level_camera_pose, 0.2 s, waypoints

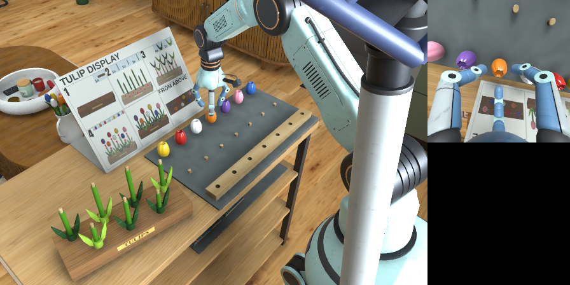R -10 760 997, 0 100 0, -84 0 -55, 49, tips 0 -32 146, 28 17 147, -28 16 146. Base. Camera 833, 0 68 73, 100 0 0
R498690499500600500416500445049t500500500i500500500m500500500 B500500500

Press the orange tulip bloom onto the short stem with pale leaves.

R497695499500600500416500445036t500503499i496497499m504498499
